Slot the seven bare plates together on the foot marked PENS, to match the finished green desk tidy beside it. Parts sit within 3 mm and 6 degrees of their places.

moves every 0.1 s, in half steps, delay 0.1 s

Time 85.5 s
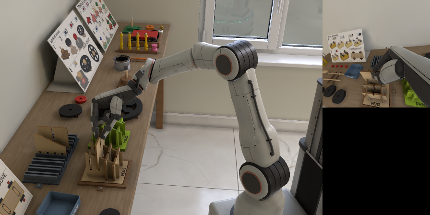C531 R452713561484568429402499522000t522556676i523577678m509564589r486561579l469559572e556628533

R501510499
R501508499
R501508499
R501510499
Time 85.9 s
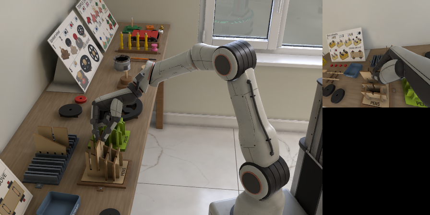C531 R452716561484569429402499522000t522556676i523577678m509564589r486561579l469559572e556629534

R500510497
R500510497
R501510499
R503510500
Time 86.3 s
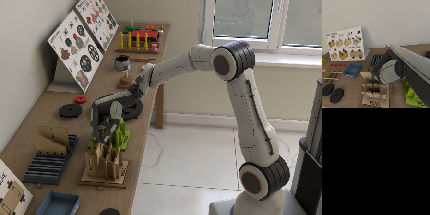C531 R451718561484569429402499522000t522556676i523577678m509564589r486561579l469559572e555629534

R501510499
R501510499
R501510499
R501508499
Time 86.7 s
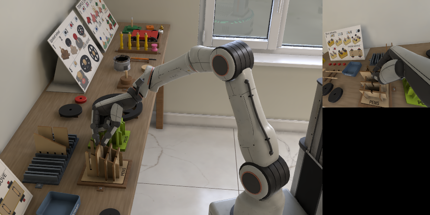C531 R452721561484569429402499522000t522556676i523577678m509564589r486561579l469559572e554630535

R501510499
R501510499
R501510499
R501508499
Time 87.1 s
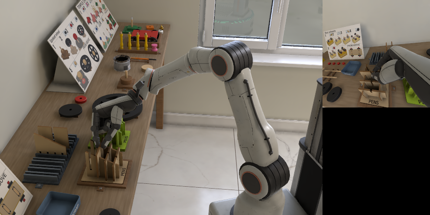C531 R452723561484569429402499522000t522556676i523577678m509564589r486561579l469559572e554630536

R501510499
R501510499
R501508499
hold
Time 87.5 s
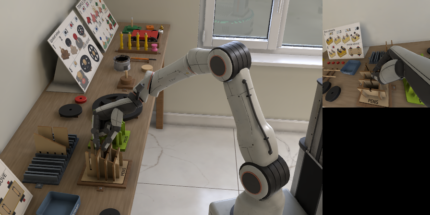C531 R452726561484568429402499522000t522556676i523576678m509564589r486561579l469559572e553631537

R501498499
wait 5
Rt503516495i503484494
Rt500501500i500499500
Rt500499500i500501500
Rt500499500i500501500
Rt500499499i500502499
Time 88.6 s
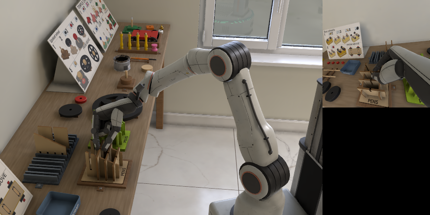C531 R452726561484569429402499522000t521554677i523578678m509564589r486561579l469559572e553631537

Rt500498499i499502499
Rt500497499i499503499
Ri499503500
R501490499
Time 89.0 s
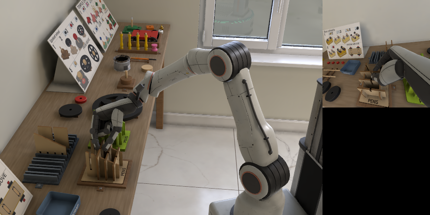C531 R452726561484569429402499522000t521552676i523580677m509564589r486561579l469559572e553631537

R501476499503502500500t500500501i499503501
R501464499504510499500i500501501m500498504r500498503l501498503
R499460499508518497500t500500501m500499505r500498505l500498505
R494460500513526496500t500499500m499498510r501496507l501496506
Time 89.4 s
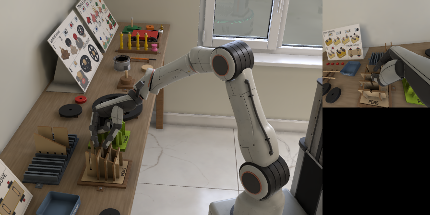C531 R452722561482570431403499525002t521551676i522583678m509564590r486560580l469559573e555629534

R490464504517530494500m499499506r500498508l500498507
R486470509515532493500m500500503r500499506l501500505
R482474510517532491500m500500503r499501505l501500505
R479478510515534490500i499501500r500500503
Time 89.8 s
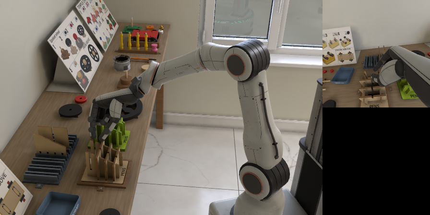C531 R448714564471578445412500547001t521550676i523583678m509562598r486557590l469556581e565622520

R476480510514536491500m500500503r500500503
R475484512513536493500m500500503l500500501
R475488514510534493500m500500503
R473490516508532494500m500500503
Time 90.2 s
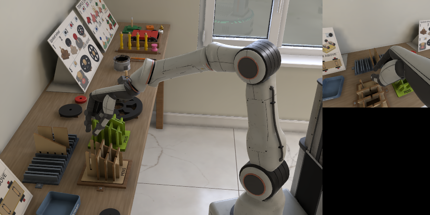C531 R443712567465584459425501566002t521550676i522583678m509562602r486557593l470555584e568621515

R472492515507530496500m500500502
R473494513506528497500
R476498510503526500500
R478500512500524500500
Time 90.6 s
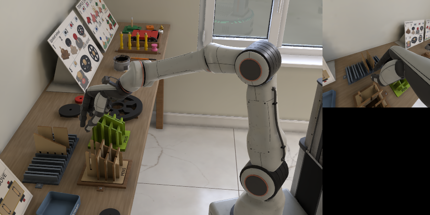C531 R437710571460587471441500581002t521550676i522584678m509561605r486557594l470555584e568621513

R476500513500526500500
R476500513500526503500
R478502512499526504500
R476504513499528504500
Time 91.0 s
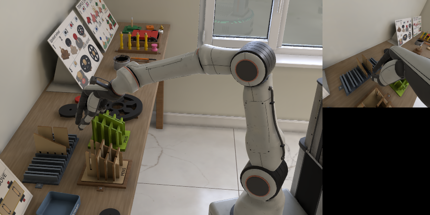C531 R431710574454586479460500591002t521550676i522584678m509561605r486557594l470555584e563622513

R475504514499530507500
R475506514499530510500
R472508515499532513500
R472512515497532514500
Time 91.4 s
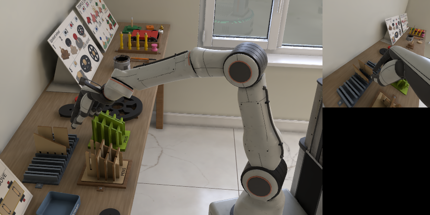C531 R425712578445583489480500598002t521550676i522584678m509561605r486557594l470555584e558623514

R470514513499532516500
R470516513500534517500
R472516509502532518500
R475518506503530517500
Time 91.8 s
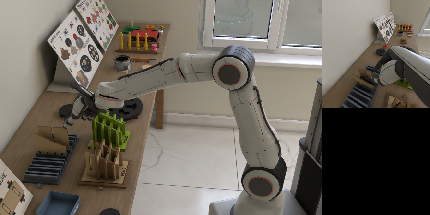C531 R419714581436577501502500600002t521550676i522584678m509562605r486557594l470555584e551625515

R479514505502524513500
R484510502502518507500
R493506502501510504500
hold
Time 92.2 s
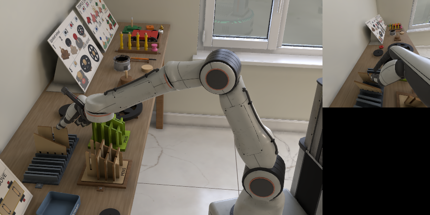C531 R414717583431571514519500598002t521550676i522584678m509562605r486557594l470555584e544629515

hold
hold
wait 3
R504498501
hold
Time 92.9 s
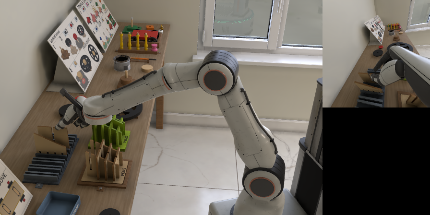C531 R413718583431570515521499598002t521550676i522584678m509561605r486557594l470555584e543629515

hold
hold
R494508500
R489516500499500499500
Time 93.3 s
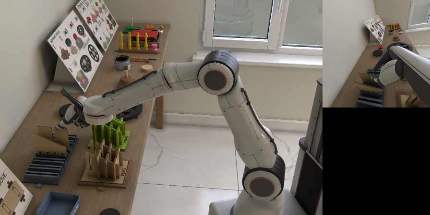C531 R413718584431570515521499598002t521550676i522584678m509561605r486557594l470555584e542629515

R486518500
R486514503
R487514504
R489512503
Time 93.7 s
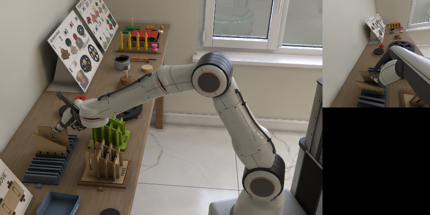C531 R410722584431571514520500598002t521550676i522584678m509562605r486557594l470555584e539631516

R494506500
hold
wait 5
R501496499
hold
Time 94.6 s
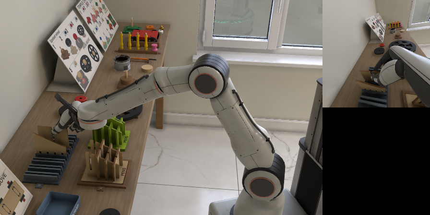C531 R408723584431571515521500598002t521550676i522584678m509561605r486557594l470555584e537633516

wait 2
Rt500504500i501495500
hold
Rt500504500i501494500
Rt500504500i500494500
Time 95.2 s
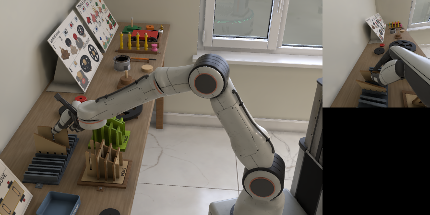C531 R408723584431571515521500598000t521553676i523580679m509561605r486557594l470555584e537633516

Rt500499500i500499499
Rt501511496i502488495m500500498r500500498l501500499
Rt503523491i505477490m500500496r500500496l501501496
Rt504533486i506469485m500500495r500500496
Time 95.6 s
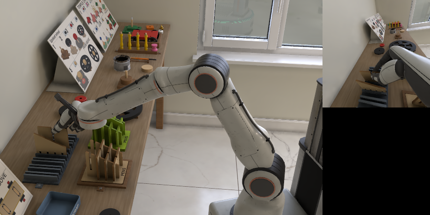C531 R408723584431571515521500598000t521554676i523577678m509562604r486557593l470555584e537633516

R503486500t503531487m500500495r500500496l501501496
R503468500m500500495r500500496l501501497
R503450500i505470486m500500496r500500496l501501497
R503440500500494500500t504531487m500500496r500501496l500501497
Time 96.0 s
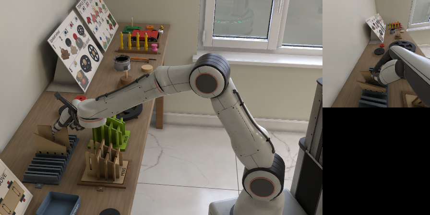C531 R408721584431571515521500598000t521555676i524576678m509562598r486557588l470557579e538632516

R506430500499486499500m500500496r500501496l500501497
R510410498499478496500
R516406496498472493500t505530487m500500496r499501496l500501497
R520416494500468492500
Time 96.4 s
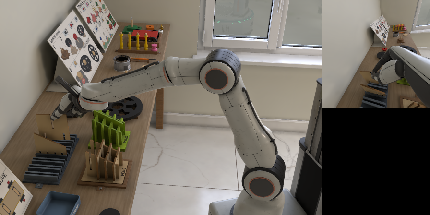C531 R409703584431573506509500600000t521556676i523576678m509562593r486558583l470558575e549626515

R523432491500468492500m500501497r499502498l500501498
R524444490501468493500
R525452488501468493500
R527462487501468493500m500501499r500502499
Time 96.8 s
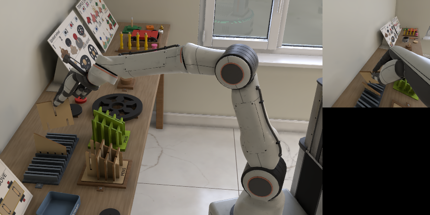C531 R413691581436576492488500599000t521556676i523576678m509563590r486560580l469559573e556624515

R528468485501468496500
R530474487501468496500
R531480485500466497500
R531484483500466497500
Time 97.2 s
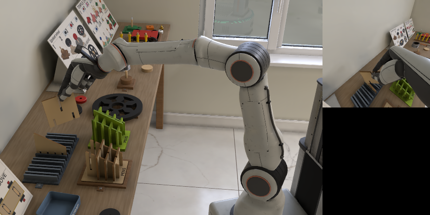C531 R420684577443579477462500593000t521556676i523576678m509564589r486561580l469559572e563622514

R532488484500466497500
R534492483499464499500
R534498480499462501500
R534504480497462503500
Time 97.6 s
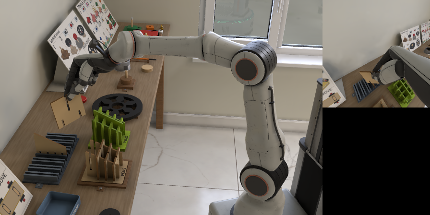C531 R426681574451580465443500582000t521556676i523576678m509564589r486561580l469559572e566621514

R534506480496462501500
R535510481494462503500
R534514480492462503500
R532520481492462503500
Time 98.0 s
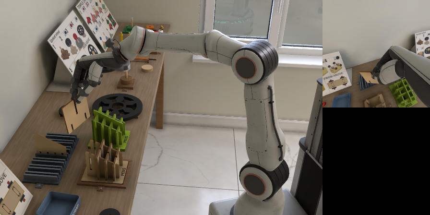C531 R434682569460578452423499563000t521556676i523576678m509564589r486561580l469559572e566621516

R529522481492462503500
R528528483489462503500
R527530484489464503500
R521532487490466502500
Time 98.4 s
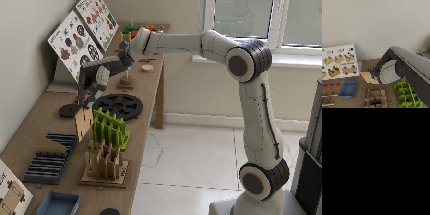C531 R441686564474573437407499537000t521556676i523576678m509564589r486561580l469559572e561624525

R517532488492472500500
R511532491493482499500
R508526494496490499500
hold
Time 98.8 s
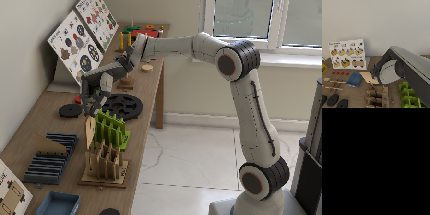C531 R444692562485570431402499521000t521556676i523576678m509564589r486561580l469559572e557627530

hold
hold
R501500499t506530487
hold
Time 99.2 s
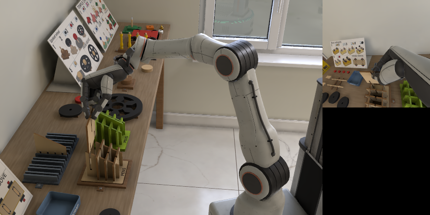C531 R445693562486570430402500520000t521556676i523576678m509564589r486561580l469559572e556627531

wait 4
R503500497
hold
hold
hold
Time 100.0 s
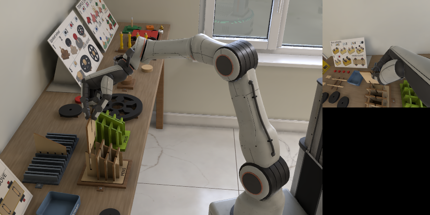C531 R445694562486570430402500520000t521556676i523576678m509564589r486561580l469559572e556627531

R500500497
R499502499497502500500
R500504500496504499500
R500506500496504499500
R501506499499504499500
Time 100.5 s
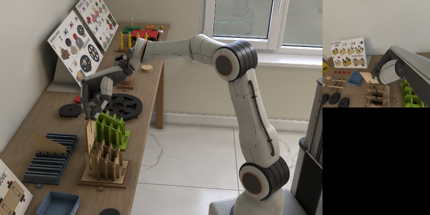C531 R444695562485569429402501522000t521556676i523576678m509564589r486561580l469559572e556628531

R501508499499502499500
R501510499
R501512499
R501510499
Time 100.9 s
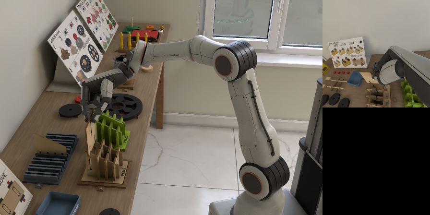C531 R444697562485568428403502523000t521556676i523576678m509564589r486561580l469559572e556628531

R501508499
R501508499
R501508499
R501510499
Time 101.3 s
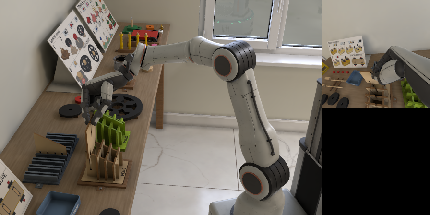C531 R444700562485568428403502523000t521556676i523576678m509564589r486561580l469559572e555628532

R501510499
R503510497
R503510497
R501510499
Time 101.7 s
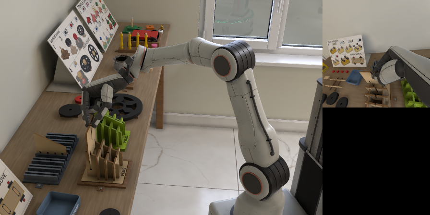C531 R444702561485568428403502523000t521556676i523576678m509564589r486561580l469559572e555628532

hold
R501500499
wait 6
R501500499
hold
